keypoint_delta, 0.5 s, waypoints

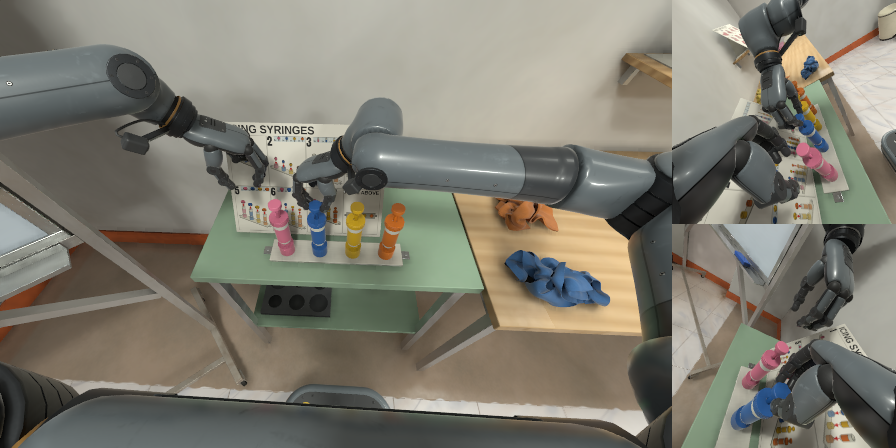R -45 399 367, -3 100 0, -92 -2 38, 20, tips 17 28 123, 25 65 124, 6 64 123, -14 43 57. L -187 343 380, 0 100 0, -95 0 -30, 34, tips 17 -21 124, 26 -72 124, 6 -72 125, -13 -40 66. Base. Camera 599, 0 79 62, 100 0 0

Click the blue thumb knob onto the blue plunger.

R500502502489500502515501492t501508498i500496499m500496499r500500500 L500501502495500498504500501t500500500i500500500m500500500r500500500 B500500500
